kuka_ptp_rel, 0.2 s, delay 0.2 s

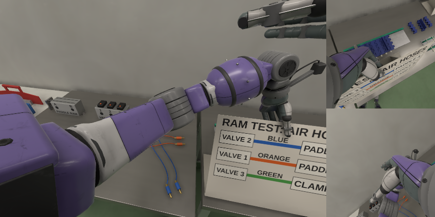R joints 97 26 -45 136 -129 75 -47, 355 102 573, 1 97 -23, 100 -1 -1, 96, tips 15 -12 123, 21 106 124, 4 106 125, -13 107 122. L joints 87 10 -50 61 62 -89 76, 591 -26 260, -33 -62 -71, -76 -27 59, 0, tips 15 -38 124, 21 -50 126, 5 -50 123, -13 -48 121. Torso joints 503. Base. Head 41 38. Camera 108 57 591, 60 52 -61, 66 -75 0

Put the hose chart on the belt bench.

R: PTP_REL {A1 -0.08, A2 0.07, A3 0.02, A4 -0.15, A5 0.05, A6 -0.16, A7 -0.17}
L: PTP_REL {A1 0.05, A2 -0.29, A3 0.01, A4 -0.60, A5 -0.13, A6 0.19, A7 -0.27}
